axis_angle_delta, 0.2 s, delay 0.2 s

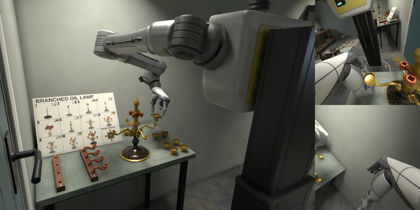R 585 -206 488, 0 -6 -100, 96 28 -2, 104, tips 9 -10 133, 25 112 135, 7 113 135, -11 113 131. L 462 122 203, -13 28 -95, 89 46 1, 24, tips 14 -22 134, 17 -76 135, 7 -48 67, -11 -47 60. Base. Camera -396 589 543, 84 -46 -28, -46 -88 5

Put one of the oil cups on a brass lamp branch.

right position: 0.0 0.0 0.0; thumb: 0.0 0.0 0.0; index: 0.0 0.0 0.0; ring: 0.0 0.0 0.0
left position: -0.5 0.8 -1.0; rotation: 0.68 0.73 -0.06 0.2; gripper: 0.9; thumb: 0.0 -1.1 -0.1; index: 0.0 1.0 -0.2; middle: 0.0 0.0 0.0; ring: 0.0 0.1 0.0
base: 0.0 0.0 0.0
